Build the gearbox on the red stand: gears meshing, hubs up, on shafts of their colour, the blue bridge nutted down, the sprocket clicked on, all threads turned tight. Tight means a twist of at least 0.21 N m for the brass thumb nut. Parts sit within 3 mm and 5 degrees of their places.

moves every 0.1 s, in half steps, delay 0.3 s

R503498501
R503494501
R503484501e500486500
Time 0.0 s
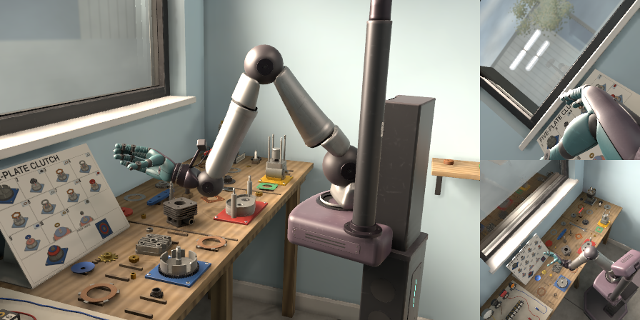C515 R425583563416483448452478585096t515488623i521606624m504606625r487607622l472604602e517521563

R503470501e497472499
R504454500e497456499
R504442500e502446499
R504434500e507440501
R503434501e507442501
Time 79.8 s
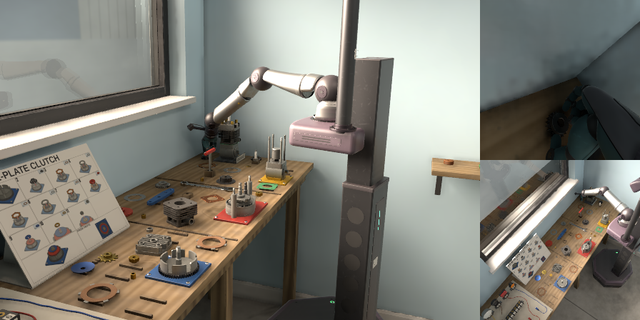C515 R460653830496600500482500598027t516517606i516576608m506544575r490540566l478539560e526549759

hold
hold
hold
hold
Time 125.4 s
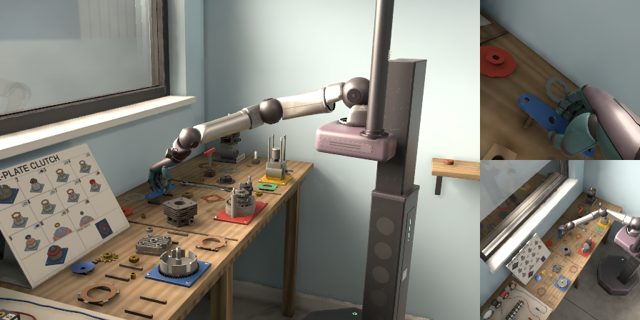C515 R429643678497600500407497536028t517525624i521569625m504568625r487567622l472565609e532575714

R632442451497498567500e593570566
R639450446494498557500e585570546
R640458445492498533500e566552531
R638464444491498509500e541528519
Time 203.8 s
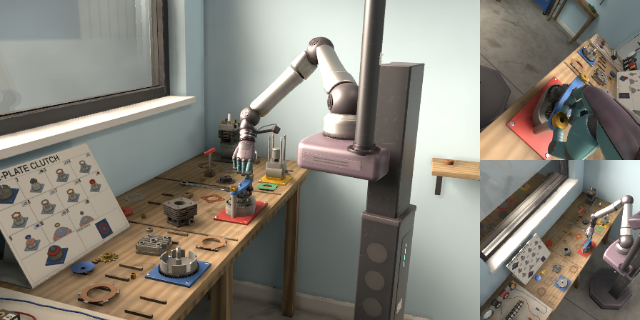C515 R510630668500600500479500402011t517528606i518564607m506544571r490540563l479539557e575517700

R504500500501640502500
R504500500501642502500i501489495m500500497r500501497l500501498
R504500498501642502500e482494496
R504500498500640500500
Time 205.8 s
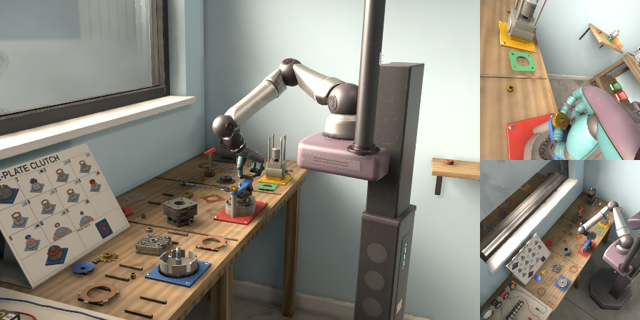C515 R512630667500600501594500535011t516528606i518564607m506545562r490543556l478541551e549538700

R495500503499640503500
R496500502499620503500e595514523
R496500502498592501500
R498500501499554503500
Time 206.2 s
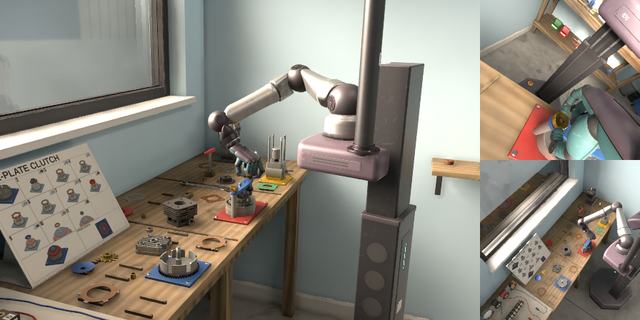C515 R511630667501600501588500452011t516528606i518564607m506545562r490543556l478541551e560543704

R498500501499526503500t504510495
hold
hold
Rt504513494i502487494m500500501
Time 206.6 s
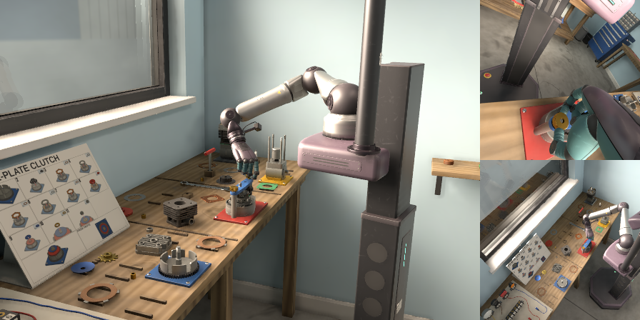C515 R511630667502600500545500411011t515529606i518564607m506545562r490543556l478541551e573544707

R500500500499502503500t505521489i504480489r500500501
R500500500499512503500t505524487i504478486
R500500500501524502500t506525486i505476486r499500500
R500500500501534502500r500500499
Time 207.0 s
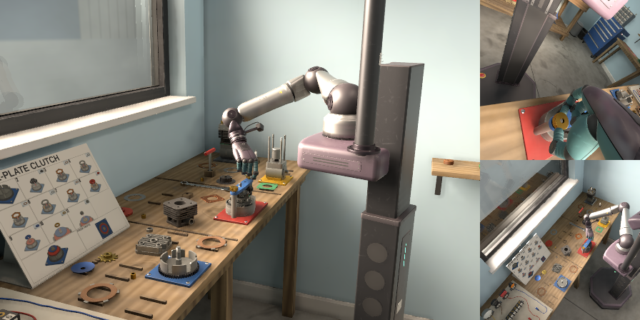C515 R511630667501600500542499409011t516529606i518564607m506545563r490543556l478541551e574545707

R501500502501536502500m500500499
R501500502501536502500
R501500502501536502500
R500500500501536502500
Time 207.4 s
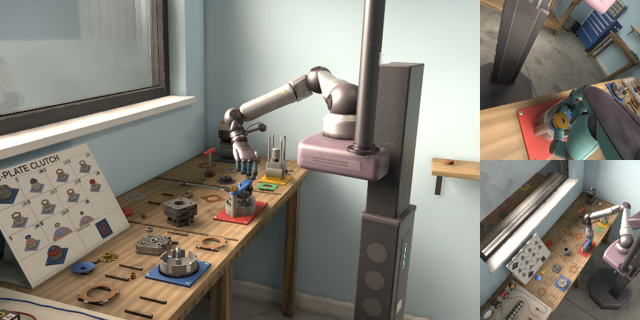C515 R511630667501600500531499405010t516529606i518564607m506545563r490543556l478541551e577544708

R500500500500536504500e538504500
R500500500500538504500
R502500499500538504500
R502500499501538502500
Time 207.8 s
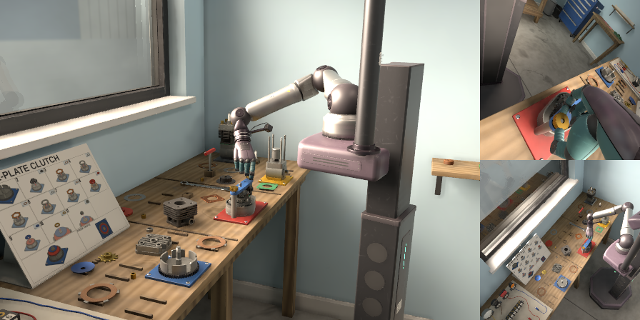C515 R511630668502600500508500400010t515529606i518564607m506545562r490543556l478541551e584543708

R500500500501536502500
R500500500501536502500
R500500500501538502500t511525485
R500500500501538502500
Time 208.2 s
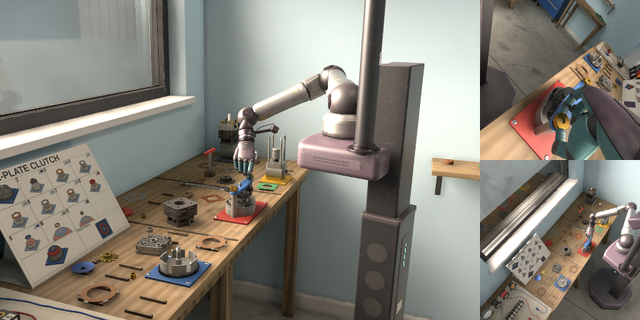C515 R511630668501600499486500401010t512530606i519564607m506545562r490543556l478541551e591542707

R500500500502538504500
R500500500502538504500
R500500500502536504500
R498500501501526502500
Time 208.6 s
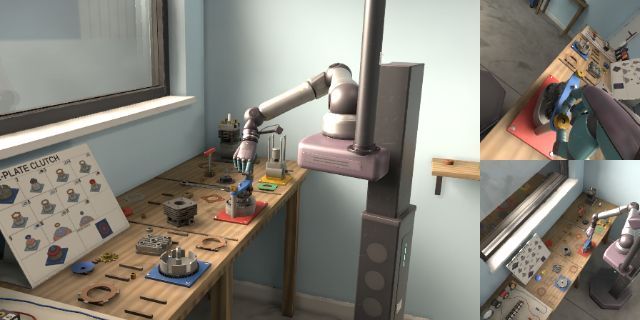C515 R511630668502600499465500406009t511530606i519564607m506545562r490543556l478541551e596540707

hold
Rt515525484
hold
hold
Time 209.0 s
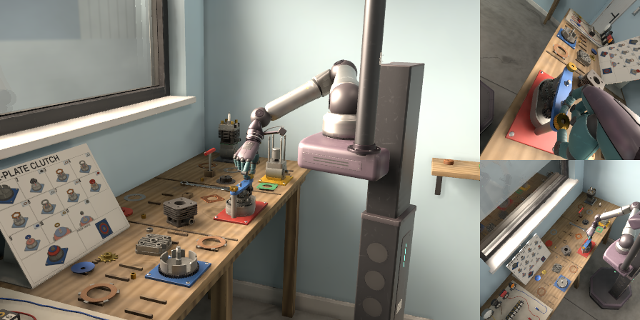C515 R511630668501600499450500413009t510530606i519564607m506545562r490543556l478541551e599538706

Rt511520490i502481490
R506498495t501507498i501493498
R508498494t496498500i501500500
Rt496496500i500502500
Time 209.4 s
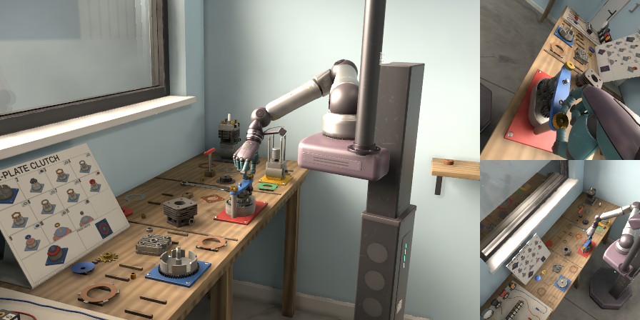C515 R510630668500600500449500414009t514531606i519564608m506545562r490543556l478541551e599538706

Rt498495499i500504499
Rt503492501i499507499m500499505r500498504l500500503
Rt506492501i498507499m500499506r500499504l500499503
Rt506497500i498503500m500500506r500498507l501498506
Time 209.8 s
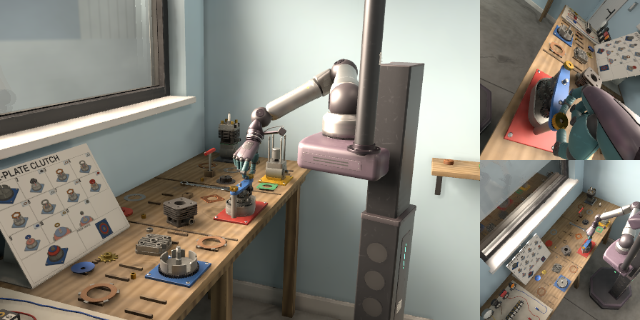C515 R511630668501600499448500415012t510529606i519566608m506545562r490543556l478541551e599537706

Rm500500506l500499504
Rm500500506r500500504l500500503
R497500499t501501500r500500502l500500502
Rr500500502
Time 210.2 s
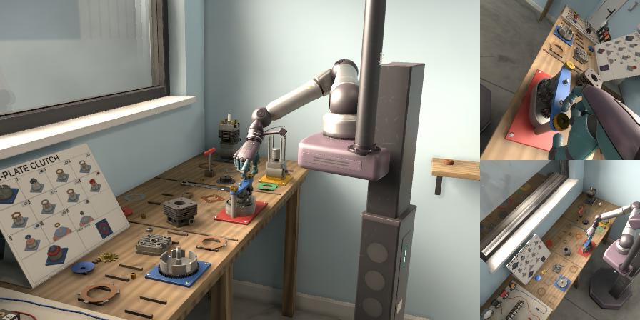C515 R511630668501600499448500415023t515520607i517573607m506544568r490541560l478540554e599537706

hold
Rr500500502l500500501
hold
hold
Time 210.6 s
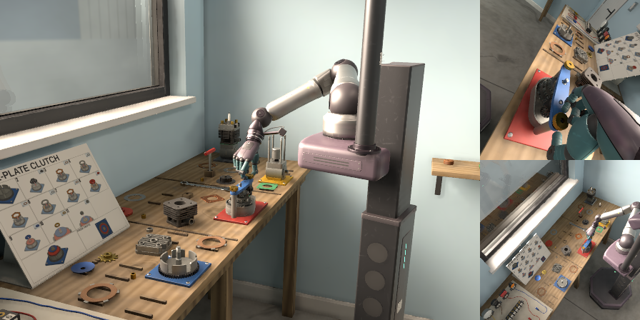C515 R510630668500600500448500415021t516522606i517572608m506544574r490541565l478540558e599538706

R501486497500498500500
R499474494501494502500l501499501
R484460479502484504500
R467456458505470506500
R442462428508448511500e417502509
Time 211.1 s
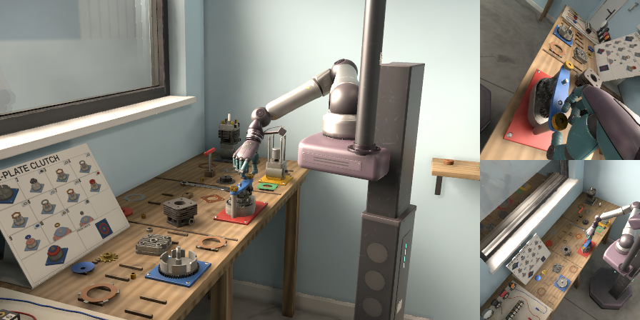C515 R510628668500600500449500414021t517522606i517572608m506544574r490541566l478539559e599537706

R424476406514430518500e383516509
R418492394516414523500
R418502394521406527500
R426508401524402528500
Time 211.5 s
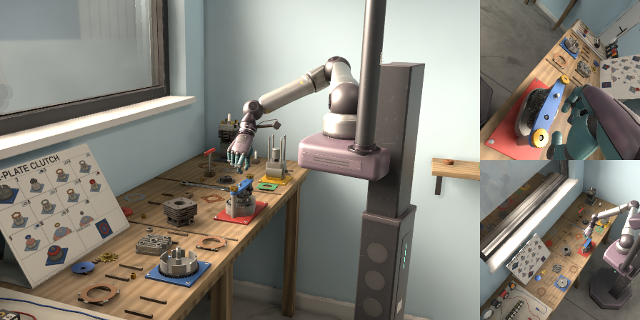C515 R501622658493600503475502403021t517522606i517572608m506544574r490541566l479539560e586536707

R430510408526402529500
R435510414528402528500
R437510418530402527500
R439510421532404526500
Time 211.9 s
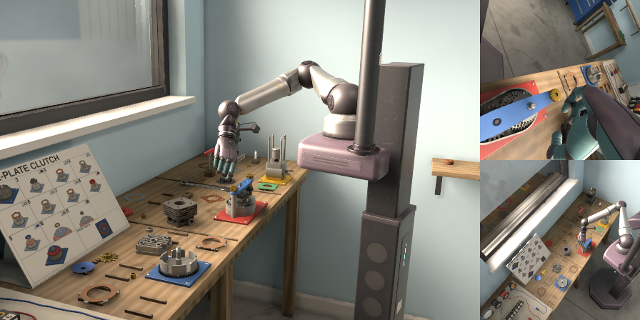C515 R488623642476597507525513404021t517522606i517572608m506544574r490541566l479539560e566539705

R438510424535404524500
R441510425539404523500
R439510426541404519500e386486402
R439508426544406515500e395486394
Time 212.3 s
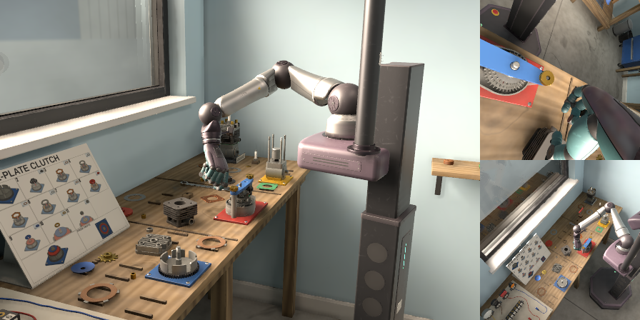C515 R475625628456590504570537439021t517522606i517572608m506544574r490541566l479539560e542539696

R439508426546408514500
R439508426550408510500
R439506426553408506500
R437506427556410503500
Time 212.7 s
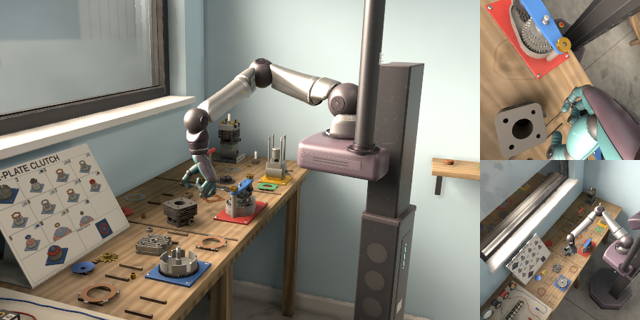C515 R462627612446584496584555506021t517522606i517572608m506544574r490541567l479539560e517536674

R436506425556412503500
R435508423556412503500
R434508421555410501500
R432508421553408502500
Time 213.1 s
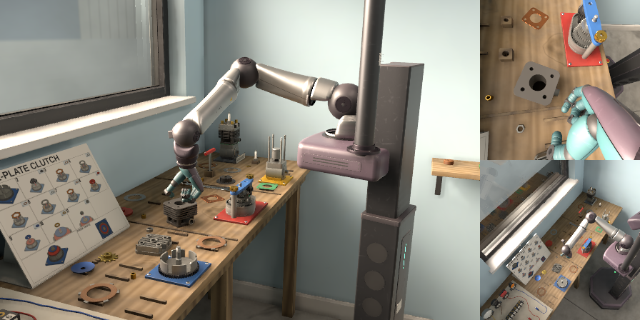C515 R452628601446584493565547560021t517522606i517572608m506544574r490541567l479539560e506534655

R427508416551408503500
R423512412543404505500
R417516406536402504500
R412524404524402503500
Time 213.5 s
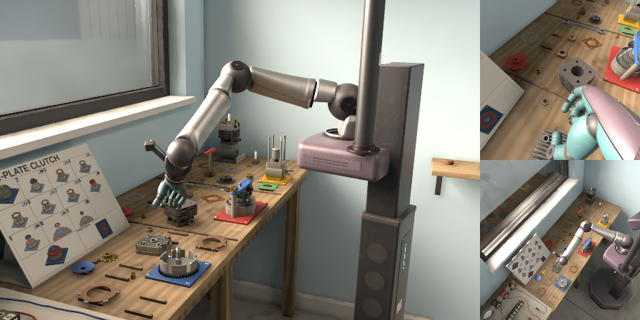C515 R439630586450586492520520596021t517522606i517572608m506544574r490541567l479539560e499535631

R409532403514408502500
R417546415504422500500
R433554431497440499500
R457554457496462500500
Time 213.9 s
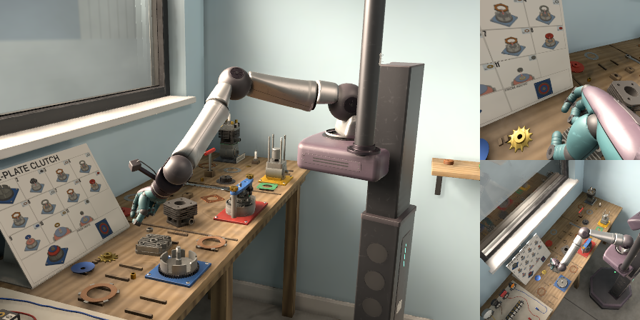C515 R424633569457588482461500592021t517522606i517572608m506544574r490541566l479539560e498539616

R476544476496478500500
R491532491
R499522498
R501512502
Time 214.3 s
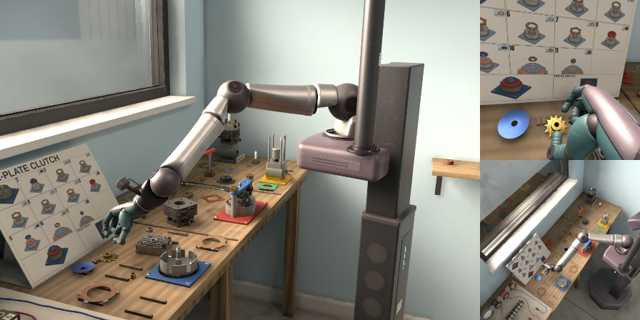C515 R413642556466589469432499574021t517522606i517572608m506544574r490541566l479539560e497548612

hold
hold
hold
hold
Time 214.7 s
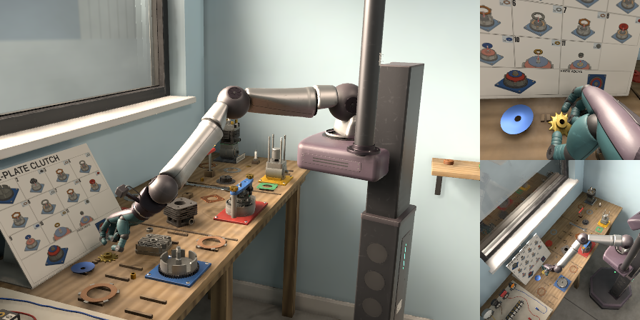C515 R412646555467589467430500572021t517522606i517572608m506544574r490541566l479539560e497552611

hold
R505496502
R507496501
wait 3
R496506509
